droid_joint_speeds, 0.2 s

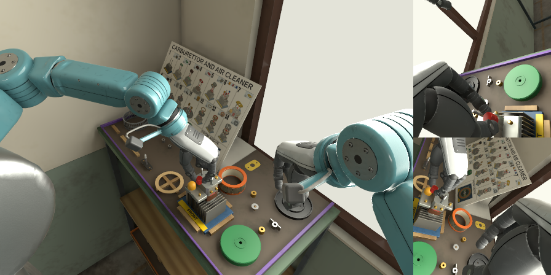R joints 125 63 -74 109 106 -83 11, 479 -243 264, 0 0 -100, 75 66 0, 15, tips 15 26 124, 15 68 125, 6 43 74. L joints 126 18 -96 95 106 -53 7, 499 -58 168, 3 1 -100, -35 94 0, 2, tips 15 -35 124, 16 -59 125, 7 -45 63. Torso joints 198. Base. Camera 161 -267 620, 66 38 -64, 53 -85 4

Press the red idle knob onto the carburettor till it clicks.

[0.01, 0.01, 0.00, 0.00, 0.01, 0.00, 0.00, 0.84, 0.000, 0.000, 0.000, 0.000, 0.000, 0.000, 0.000, 0.000, 0.000, -0.02, -0.02, -0.24, 0.21, -0.25, 0.31, 0.26, 1.00, 0.000, 0.000, 0.000, 0.000, 0.000, 0.000, 0.000, 0.000, 0.000, -0.002, 0.000, 0.000, 0.00]
